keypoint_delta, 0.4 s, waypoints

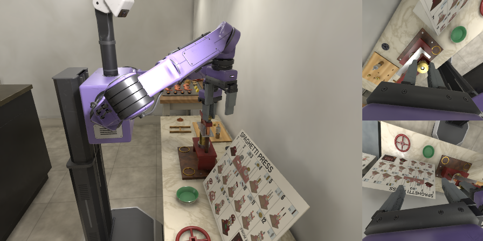R 127 261 699, 0 100 0, -51 0 86, 94. L 127 391 910, 0 100 0, -79 0 -61, 29. Base. Camera 673, 1 41 91, 100 -1 0

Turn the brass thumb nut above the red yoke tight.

R500500500 L500500500546501467451501534 B500500500
